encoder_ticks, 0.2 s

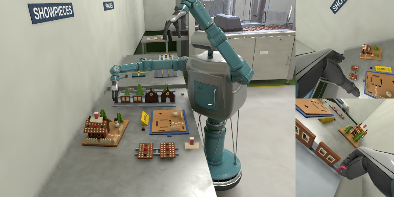R joints 93 65 -74 59 112 -69 -53, 594 -479 48, 0 0 -100, 75 67 0, 4, tips 16 37 124, 21 56 125, 4 56 126. L joints 159 -19 -50 7 57 -109 26, 496 9 525, 6 0 -100, -100 0 -6, 96, tips 15 12 123, 21 -106 124, 4 -106 125. Torso joints 203. Base. Camera 1440 892 711, -59 -71 -39, -75 66 -6
3101,2785,1204,2722,3318,1261,1449,4,16,37,124,21,56,125,4,56,126,3861,1830,1477,2130,2701,807,2345,96,15,12,123,21,-106,124,4,-106,125,203,0,0,2048

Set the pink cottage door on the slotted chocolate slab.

3103,2785,1205,2723,3318,1260,1450,0,17,46,121,21,50,123,4,52,124,3861,1830,1477,2130,2701,807,2345,96,15,12,123,21,-106,124,4,-106,125,203,0,0,2048
